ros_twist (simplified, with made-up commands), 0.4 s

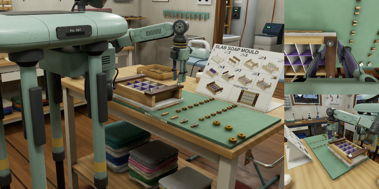R 659 -79 979, 0 0 -100, -10 -100 0, 34. Base. Camera -531 -917 1354, 71 64 -31, 67 -74 1

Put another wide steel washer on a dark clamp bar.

twist: {linear: {x: -0.162, y: -0.146, z: 0.023}, angular: {x: 0.00, y: 0.00, z: 0.00}}
gripper: {position: 0.040}
cmd_vel: {linear: {x: 0.000, y: 0.000}, angular: {z: 0.000}}
